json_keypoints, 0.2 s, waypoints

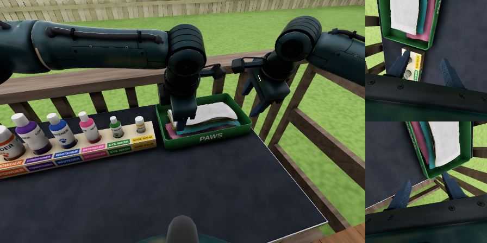R 527 -195 187, 36 8 -93, 92 18 36, 63. L 472 13 186, 35 8 -93, -91 -18 -36, 63. Base. Head 0 42. Camera 113 0 485, 74 0 -67, 0 -100 0
{"right": {"points": [484.9, -203.8, 299.2, 489.3, -202.0, 172.2, 565.7, -187.4, 202.5]}, "left": {"points": [429.3, 2.7, 298.0, 433.7, 5.0, 171.1, 509.8, 20.0, 201.3]}, "base": [0.0, 0.0, 0.000], "head": [-0.001, 0.731]}

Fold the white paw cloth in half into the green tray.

{"right": {"points": [457.0, -217.8, 325.6, 438.7, -220.2, 196.7, 535.6, -206.4, 222.4]}, "left": {"points": [385.5, 44.1, 324.5, 367.0, 41.9, 195.4, 464.4, 57.2, 221.5]}, "base": [-0.3, 0.0, 0.000], "head": [-0.004, 0.733]}
